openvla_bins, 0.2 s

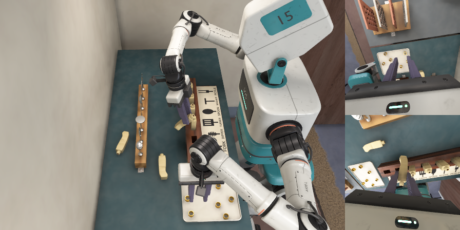R 58 11 1250, 25 70 67, 33 -71 62, 29. L 81 259 1006, 0 66 75, -100 2 -2, 32. Base. Camera 1106, 0 -66 -75

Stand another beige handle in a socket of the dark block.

141 131 119 119 135 74 38 128 128 128 128 128 128 64 128 128 128
